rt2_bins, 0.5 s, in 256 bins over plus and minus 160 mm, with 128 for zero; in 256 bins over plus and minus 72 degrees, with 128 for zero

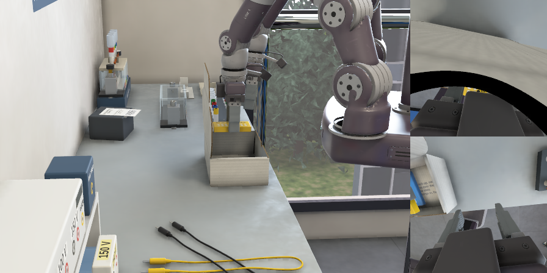R 391 -155 124, 7 17 -98, 34 -93 -14, 65. L 389 30 115, 1 0 -100, 34 -94 0, 49. Base. Camera 42 1476 575, 27 -91 -32, -96 -28 0

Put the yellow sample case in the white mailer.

0 128 128 128 128 128 128 79 129 130 105 128 128 128 132 128 128 128
